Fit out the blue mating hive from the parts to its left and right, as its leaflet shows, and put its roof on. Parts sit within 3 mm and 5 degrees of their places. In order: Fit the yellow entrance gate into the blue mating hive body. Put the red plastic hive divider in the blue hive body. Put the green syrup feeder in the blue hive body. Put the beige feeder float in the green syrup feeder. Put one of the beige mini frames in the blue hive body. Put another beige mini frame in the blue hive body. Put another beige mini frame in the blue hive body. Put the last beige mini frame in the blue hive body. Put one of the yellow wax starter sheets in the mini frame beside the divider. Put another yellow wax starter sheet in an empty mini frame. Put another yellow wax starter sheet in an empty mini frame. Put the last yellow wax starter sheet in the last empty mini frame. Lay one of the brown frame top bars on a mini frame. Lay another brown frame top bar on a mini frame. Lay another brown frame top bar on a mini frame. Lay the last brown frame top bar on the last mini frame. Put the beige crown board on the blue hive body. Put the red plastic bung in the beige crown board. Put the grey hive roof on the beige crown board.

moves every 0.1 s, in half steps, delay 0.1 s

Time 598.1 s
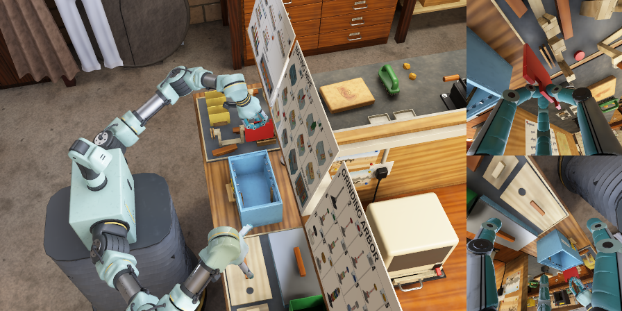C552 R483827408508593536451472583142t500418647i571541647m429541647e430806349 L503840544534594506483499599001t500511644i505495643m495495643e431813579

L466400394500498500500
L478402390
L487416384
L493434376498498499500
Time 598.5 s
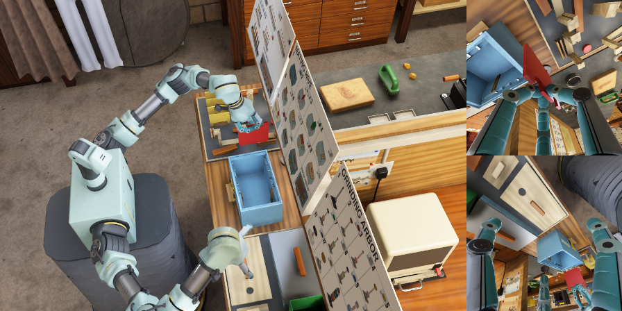C552 R483827408508593536451472583142t500418647i571541647m429541647e430806349 L498826528534594507482499598001t500511644i505495643m495495643e433802570

L498456367
L501474360
L503490356
L504500355
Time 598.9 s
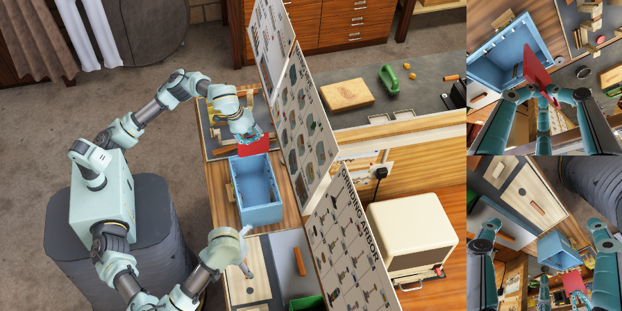C552 R483827408508593536452472583142t500418647i571541647m429541647e430806349 L498819508534594507481500598001t500511644i505495643m495495643e437794554

L504510362e534508381
L504518373498498499500
L502524401
L500526431
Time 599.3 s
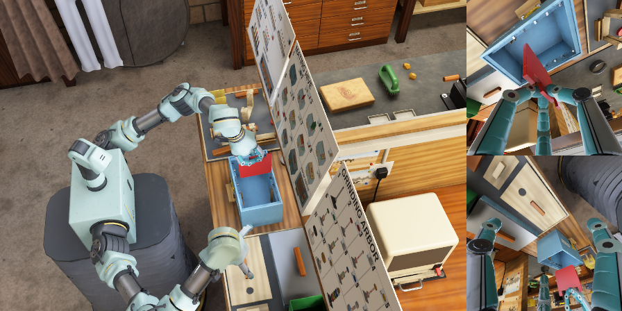C552 R483827408508593536451472583142t500418647i571541647m429541647e430806349 L499821486534594507481500598001t500511644i505495643m495495643e441794537

L499518461
hold
hold
hold
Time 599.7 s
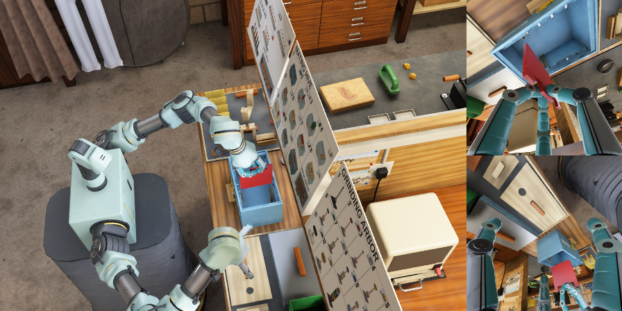C552 R483827408508593536451472583142t500418647i571541647m429541647e430805349 L500824479534594506480500598001t500511644i505495643m495495643e443796529

hold
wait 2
L499510502500502500500
L499522502
L499532502
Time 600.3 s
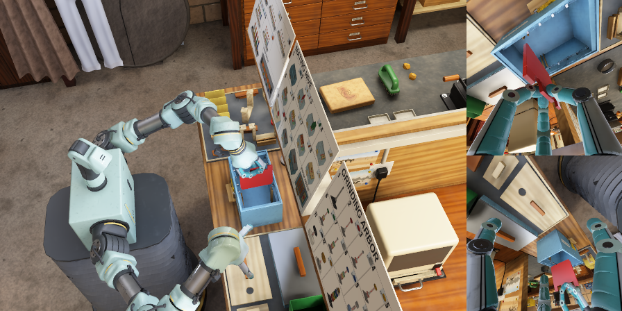C552 R483827408508593536451472583142t500418647i571541647m429541647e430806349 L500824479534594506481500598001t500511644i505495643m495495643e443796529

L497532501
L497522501
hold
L496504502
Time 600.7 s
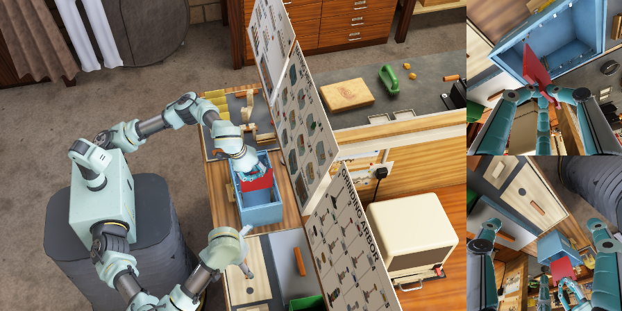C552 R483827408508593536452472583142t500418647i571541647m429541647e430806349 L500829479534594506481500598001t500511644i505495643m495495643e445800531

hold
L496498502
hold
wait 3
L496498502502500501500
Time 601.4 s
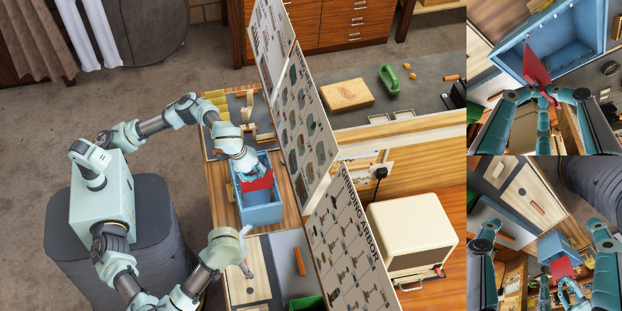C552 R483827408508593536452472583142t500418647i571541647m429541647e430806349 L500830479534594506481500598001t500511644i505495643m495495643e445800531

L496502502
L496508502
L496516502
L496526502
L496532502
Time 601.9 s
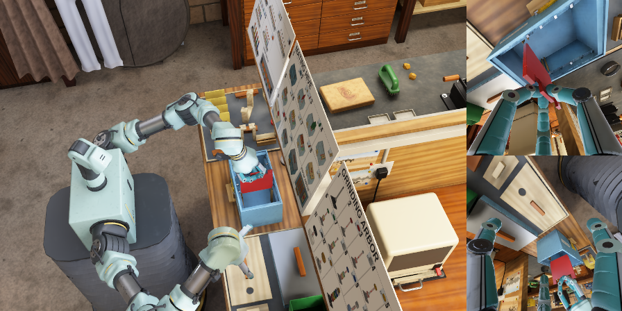C552 R483827408508593536451472583142t500418647i571541647m429541647e430806349 L500831479533594507481499598001t500511644i505495643m495495643e445800531

L496532502
L496528502
hold
hold
